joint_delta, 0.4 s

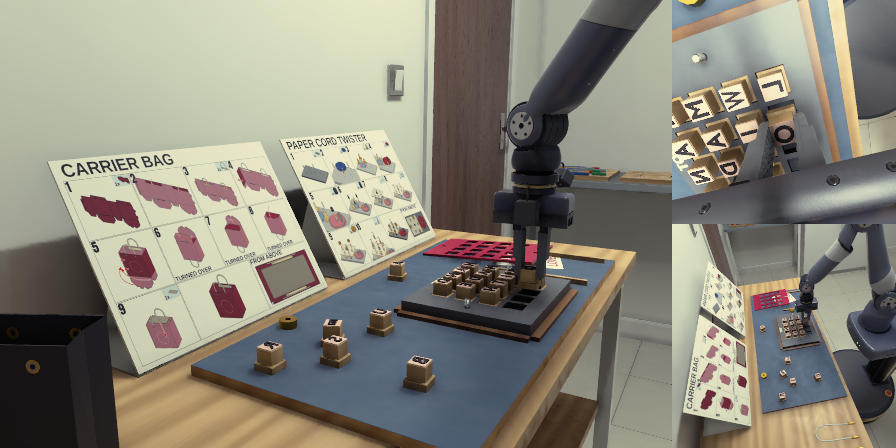R joints 21 34 109 0 37 69, 390 -127 76, -1 0 -100, -100 0 1, 22. Torso joints 511. Base. Camera 154 784 337, 54 -82 -20, -84 -55 -1

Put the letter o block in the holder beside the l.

R498514506492476514478 B500500500
